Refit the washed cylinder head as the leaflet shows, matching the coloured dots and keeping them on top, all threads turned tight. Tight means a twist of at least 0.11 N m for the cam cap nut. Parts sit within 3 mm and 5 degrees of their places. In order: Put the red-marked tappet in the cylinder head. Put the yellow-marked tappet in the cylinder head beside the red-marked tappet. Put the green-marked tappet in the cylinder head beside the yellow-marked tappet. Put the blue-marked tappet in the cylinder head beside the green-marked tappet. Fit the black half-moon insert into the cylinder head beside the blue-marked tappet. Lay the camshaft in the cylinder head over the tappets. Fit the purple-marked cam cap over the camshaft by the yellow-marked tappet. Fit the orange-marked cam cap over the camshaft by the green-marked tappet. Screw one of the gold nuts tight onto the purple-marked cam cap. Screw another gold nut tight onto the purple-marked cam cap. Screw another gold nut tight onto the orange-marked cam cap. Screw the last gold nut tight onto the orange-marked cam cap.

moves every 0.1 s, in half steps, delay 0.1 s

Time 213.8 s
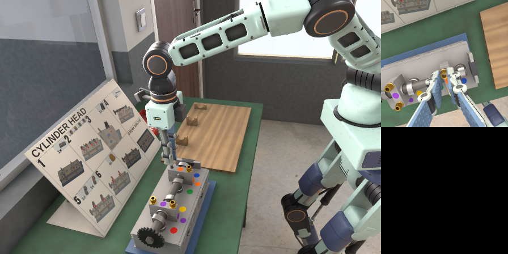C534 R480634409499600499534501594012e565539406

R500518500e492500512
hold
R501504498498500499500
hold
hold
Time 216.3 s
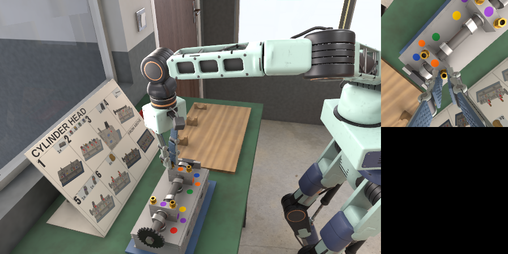C534 R480638410500600500422500438012e565559389

R502498496498608499500e498520490
R500498496498606499500
R500498496498606499500
R498498495497608501500e499516493
R497498496497608501500
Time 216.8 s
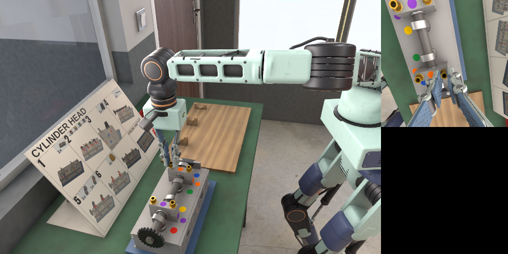C534 R481638410501600499406501534012e564563387

R497498496500608500500e499520493
R495496496500608500500
R495496496499608502500e496518494
R495496497499608502500
R495496497499600502500
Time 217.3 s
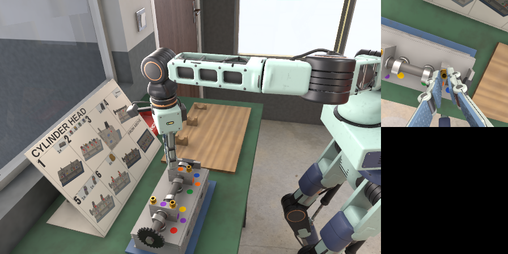C534 R481638410501600499481501598012e564569385

R494496499499562502500e499510497
hold
hold
hold
R494496499499498502510
R494496499499490502500
